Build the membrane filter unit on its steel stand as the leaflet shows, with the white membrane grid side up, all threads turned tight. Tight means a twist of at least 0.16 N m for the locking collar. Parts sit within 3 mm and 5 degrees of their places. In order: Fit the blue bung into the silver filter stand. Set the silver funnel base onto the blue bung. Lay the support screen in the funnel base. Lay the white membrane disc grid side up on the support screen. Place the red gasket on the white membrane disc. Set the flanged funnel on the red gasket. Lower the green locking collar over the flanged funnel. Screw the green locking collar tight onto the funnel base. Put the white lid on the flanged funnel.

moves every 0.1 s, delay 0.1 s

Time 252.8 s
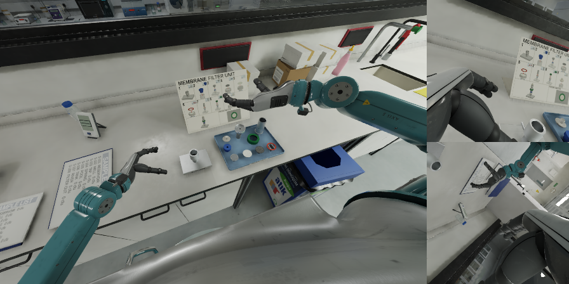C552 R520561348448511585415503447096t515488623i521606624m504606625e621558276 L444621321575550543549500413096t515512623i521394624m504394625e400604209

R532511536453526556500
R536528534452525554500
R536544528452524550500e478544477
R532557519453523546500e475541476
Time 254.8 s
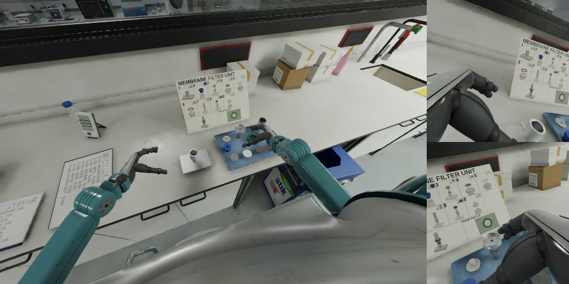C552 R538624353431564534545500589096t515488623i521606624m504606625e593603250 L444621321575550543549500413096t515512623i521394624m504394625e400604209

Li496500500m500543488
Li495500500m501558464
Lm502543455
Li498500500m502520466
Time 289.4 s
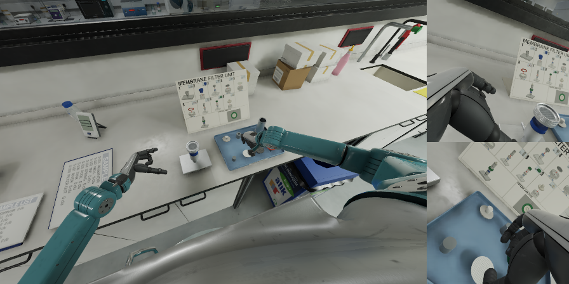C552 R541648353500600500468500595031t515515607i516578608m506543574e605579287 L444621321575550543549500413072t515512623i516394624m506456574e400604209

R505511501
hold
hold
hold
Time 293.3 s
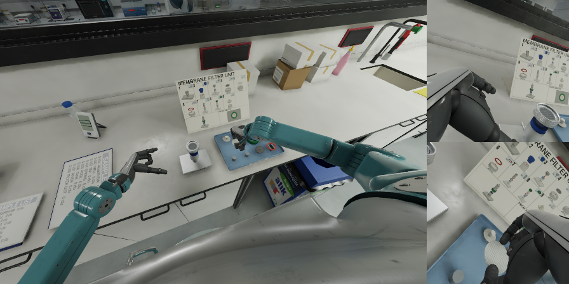C552 R522634351500600500465500594024t516520606i517573607m506543569e598582293 L444621321575550543549500413072t515512623i516394624m506456574e400604209

R449485497500498500500
R450487496500498500500
R454488497500498500500
R462490498501498500500e467502512
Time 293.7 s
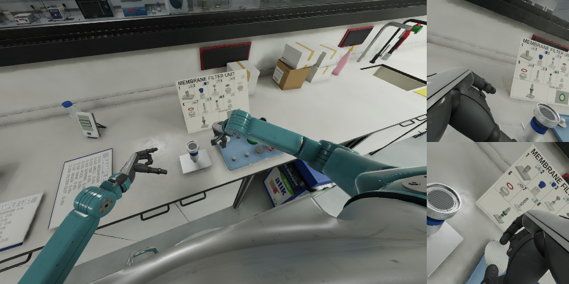C552 R501627350500600500462500593024t516520606i517573607m506543569e581588300 L444621321575550543550500413072t515512623i516394624m506456574e401604209

R472493498
R484496499500499500500
R494498499
R498499500
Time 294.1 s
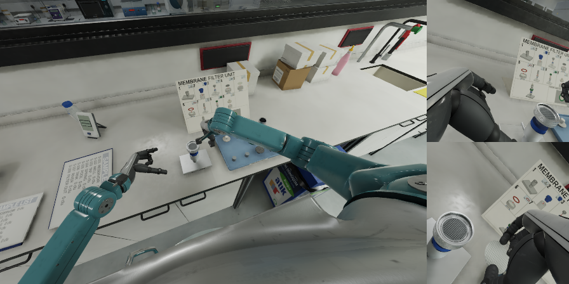C552 R491625350501600500461500592024t516520606i517573607m506543569e570589304 L444621321575550543549500413072t515512623i516394624m506456574e401604209

hold
hold
R494499498
R487499495501500499500
R479498492501500497500
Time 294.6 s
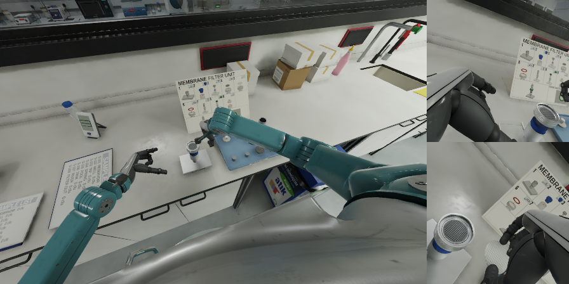C552 R490625349501600500460500592024t516520606i517573607m506543569e568589305 L444621321575550543549500413072t515512623i516394624m506456574e400604209

R474498490501500497500
R471498490502500497500
R472501490502500497500
R480505493501500498500
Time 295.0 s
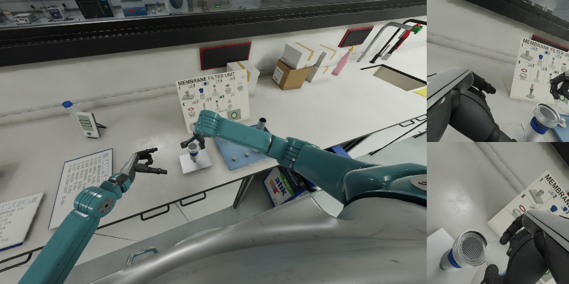C552 R480624346505600502460500592024t516520606i517573607m506543569e558590306 L444621321575550543549500413072t515512623i516394624m506456574e401604209

R489509496
R496509499
R499508499
R500507499
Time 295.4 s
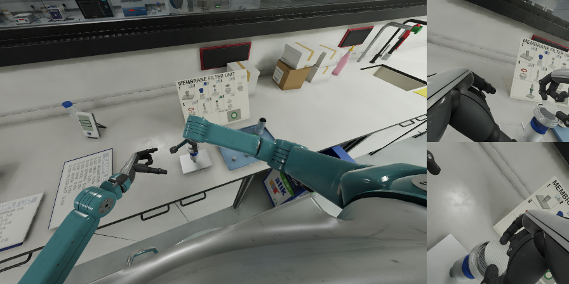C552 R474627344507600503460500592024t516520606i517573607m506543569e552591305 L444621321575550543549500413072t515512623i516394624m506456574e400604209

R500506500
hold
R501501500500500499500
hold
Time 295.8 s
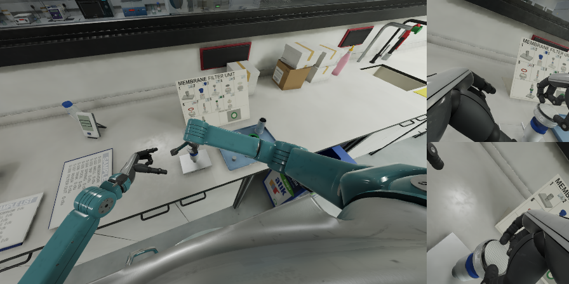C552 R474629344506600503460500592024t516520606i517573607m506543569e552592304 L444621321575550543549500413072t515512623i516394624m506456574e400604209

hold
Rt500501500i500499500m500500499
Rt500500501i500500501m500500501
Rt500498501i500502501m500500503
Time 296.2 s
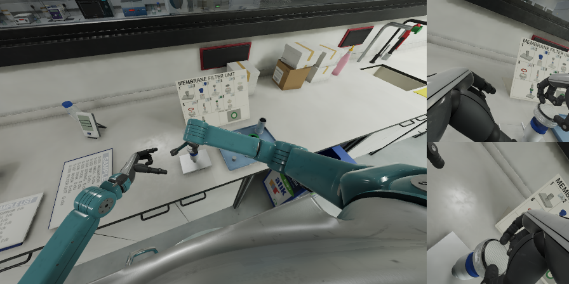C552 R474629344507600503460500592024t516520606i517573607m506543569e552592304 L444621321575550543549500413072t515512623i516394624m506456574e400604209

Rt500497500i500504500m500500505
Rm500500504
Rt499498500
hold
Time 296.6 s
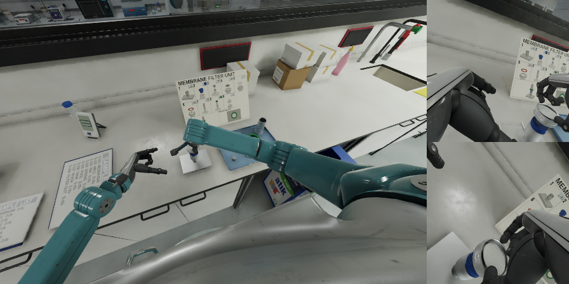C552 R474629344507600503460500592028t516517606i517577607m506543574e552592304 L444621321575550543549500413072t515512623i516394624m506456574e400604209

Rt500499500
hold
hold
hold
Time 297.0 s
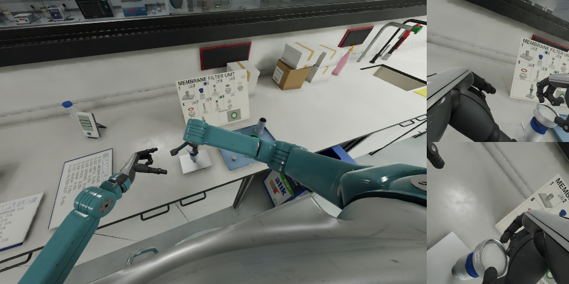C552 R474629344507600503460500592029t516516607i517577607m506543574e552592304 L444621321575550543549500413072t515512623i516394624m506456574e400604209

R499500500
R498499500
R499497500
R500496500
R500496500
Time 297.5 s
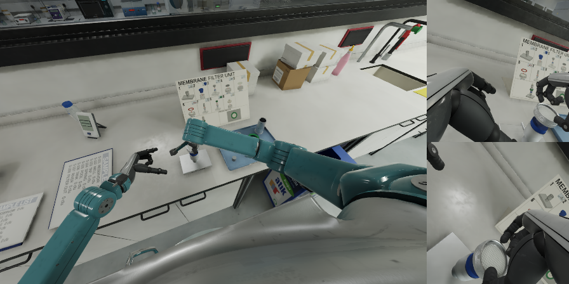C552 R474629344507600503460500592029t516516607i517577607m506543574e551592304 L444621321575550543549500413072t515512623i516394624m506456574e400604209

R500496500
hold
hold
hold
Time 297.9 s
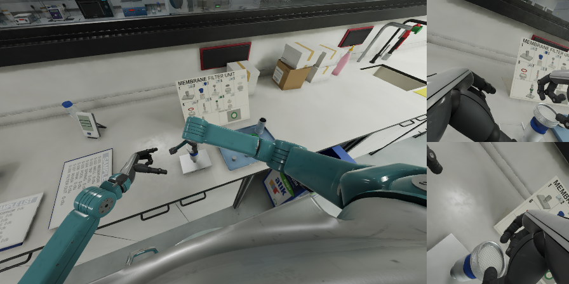C552 R474627344507600503460500592029t516516607i517577607m506543574e551591305 L444621321575550543549500413072t515512623i516394624m506456574e400604209

R500492500t499498502i499503502e501495505
R503484501
R517482504
R532487507500501501500
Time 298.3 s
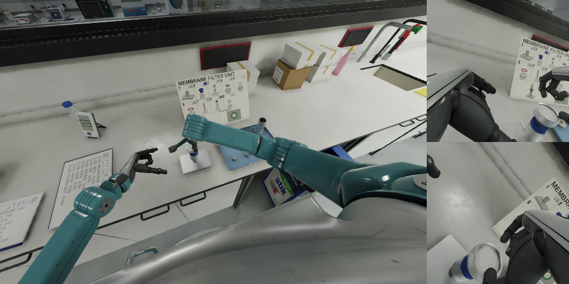C552 R474624344507600503460500592031t515515608i516579609m506543574e551590306 L444621321575550543549500413072t515512623i516394624m506456574e400604209

R545498509
R550507511499501501500
R552513512499501501500
R552514511499501501500e549492488
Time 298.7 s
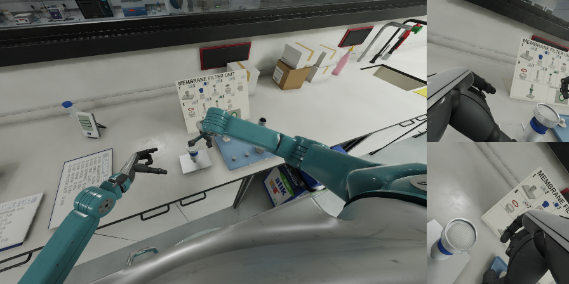C552 R491622347506600503461500592032t515515609i516580609m506543574e567589305 L444621321575550543549500413072t515512623i516394624m506456574e400604209

R552515511500502501500e548489487
R552515511500502501500
R551515511
R551514512499501501500
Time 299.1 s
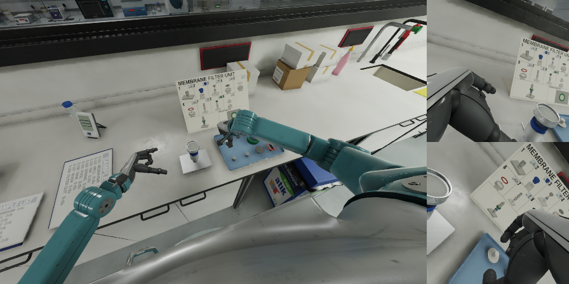C552 R513628352504600502463500593032t515515609i516580609m506543574e587585299 L444621321575550543549500413072t515512623i516394624m506456574e400604209

R552514512
R552514511500501501500
R552515511500502501500
R552515511
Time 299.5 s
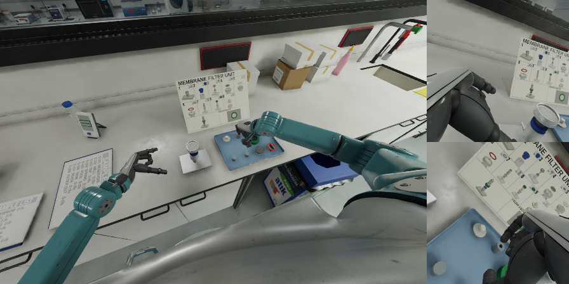C552 R535634356503600501464500593032t515515609i516580609m506543574e603578292 L444621321575550543549500413072t515512623i516394624m506456574e400604209

R552515511500501501500
R552515511500501501500
R551516511499501501500
R550517511499501501500
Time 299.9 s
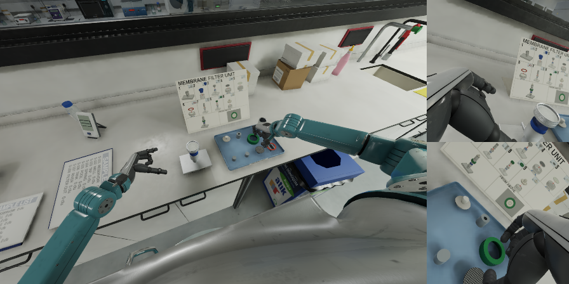C552 R560641361501600501466500594032t515515609i516580609m506543574e613568286 L444621321575550543549500413072t515512623i516394624m506456574e400604209

R546519510500502501500
R540521509
R526521506
R514517504500500500500
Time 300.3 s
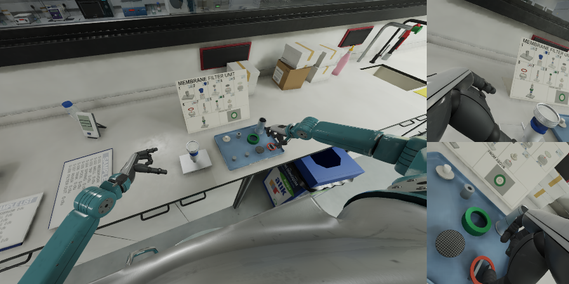C552 R576649365500600500468500595032t515515609i516580609m506543574e614566285 L444621321575550543549500413072t515512623i516394624m506456574e400604209

R505510501
R502504500
R500501500
hold
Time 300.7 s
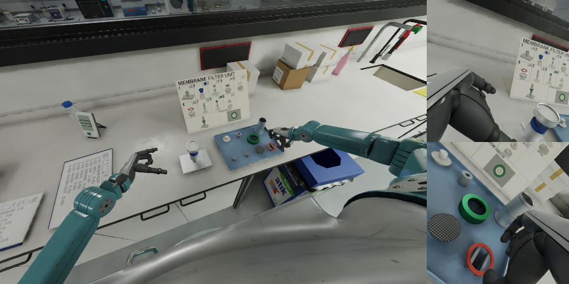C552 R580653366500600500468500595032t515515609i516580609m506543574e613568286 L444621321575550543549500413072t515512623i516394624m506456574e400604209

R499500500
R497504499
R495509497
R495513497
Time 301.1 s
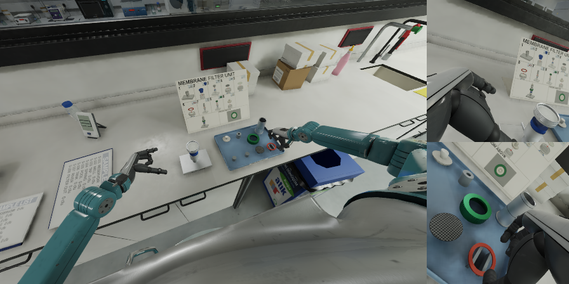C552 R579655365500600500468500595032t515515609i516580609m506543574e612569286 L444621321575550543549500413072t515512623i516394624m506456574e400604209

R497515498
R498513498
R499509499
hold
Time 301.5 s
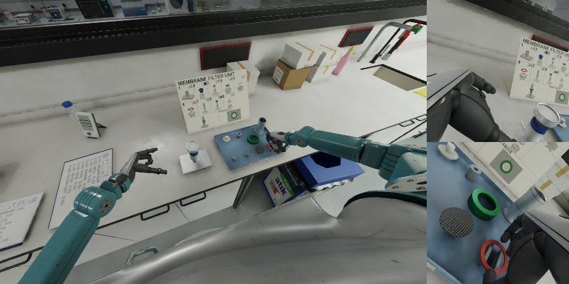C552 R578660364500600500468500595032t515515609i516580609m506543574e610573286 L444621321575550543549500413072t515512623i516394624m506456574e400604209

R500501501
hold
hold
Rt501502498i501497498
Rt501504498i501495498
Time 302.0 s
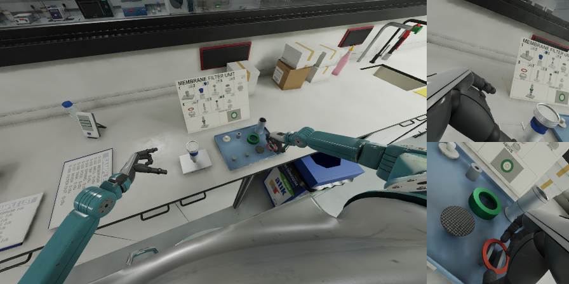C552 R578661365500600500468500595032t515515609i516580609m506543574e610573286 L444621321575550543549500413072t515512623i516394624m506456574e400604209

Rt501504498
Rt499500500i499500500
Rt500501500i500499500m500500499
R500501499m500500497
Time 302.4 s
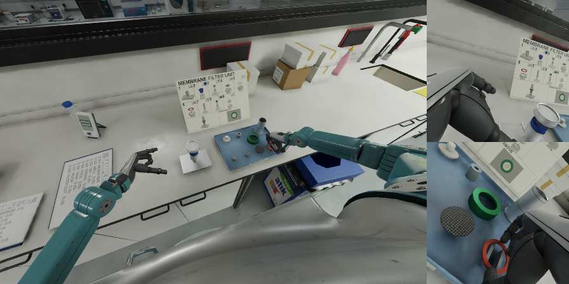C552 R578661365500600500468500595029t516517607i516577608m506543574e610573286 L444621321575550543549500413072t515512623i516394624m506456574e400604209

Rt501504499i501496499
R500499500m500500497
R500497500m500500497
R500494500t500503499i500496499m500500497
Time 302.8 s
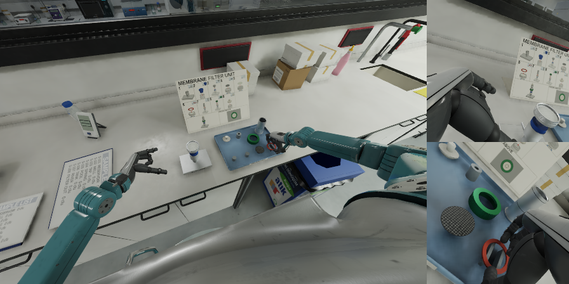C552 R578660364500600500468500595028t517517607i516577608m506543570e610573286 L444621321575550543549500413072t515512623i516394624m506456574e400604209

R499491500m500500497e504491502
R498481500
R495471500
R485463497
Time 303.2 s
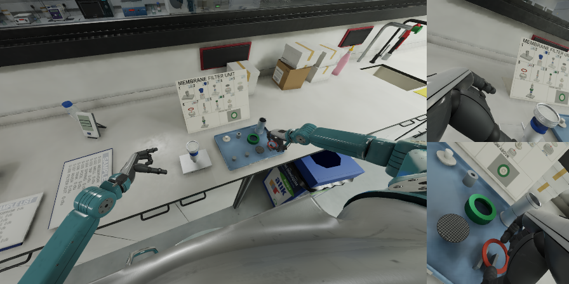C552 R578654364500600500468500595028t517518607i516577608m506543567e612570286 L444621321575550543549500413072t515512623i516394624m506456574e400604209

R474460495
R464464493499499500500
R456472492
R451480492500498501500
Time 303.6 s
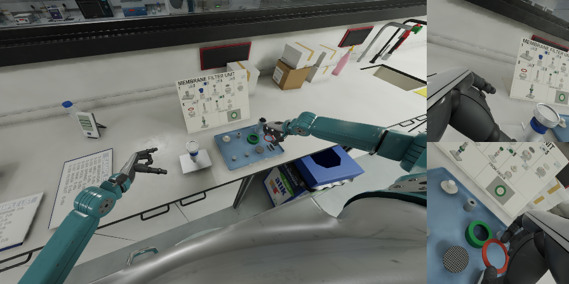C552 R566639362500600500467500595028t517518607i516577608m506543567e615564286 L444621321575550543549500413072t515512623i516394624m506456574e400604209

R448486491
R447488491500498500500
R447490490
R447491490500498500500
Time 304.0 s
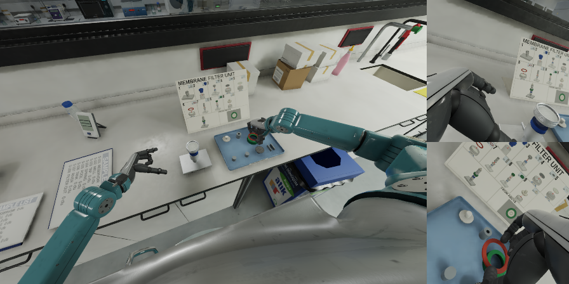C552 R544633359500600500465500594028t517518607i516577608m506543567e609570289 L444621321575550543549500413072t515512623i516394624m506456574e400604209

R446492490
R447492490500498500500
R447491490e464518517
R447491491500498500500e461515517
